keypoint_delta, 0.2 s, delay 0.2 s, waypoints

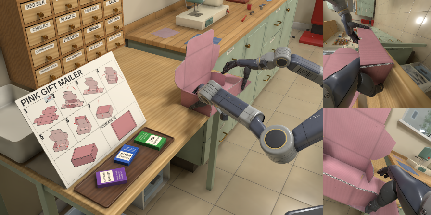R 329 713 1354, -42 90 6, -69 -36 62, 96, tips 15 -11 123, 21 104 125, 5 105 125, -12 104 122, -28 103 103. L 137 734 1165, -54 72 43, -61 1 -79, 26, tips 15 -26 124, 20 -67 126, 4 -67 125, -12 -68 121, -27 -70 109. Base. Camera 1554, 0 54 84, 100 0 0

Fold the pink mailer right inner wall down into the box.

R435503491544491468529536471t500500501m500499501r500500500l500500500 L500518498494495500500495507t500500500i502495500m500500500r500500500l500500500 B500500500
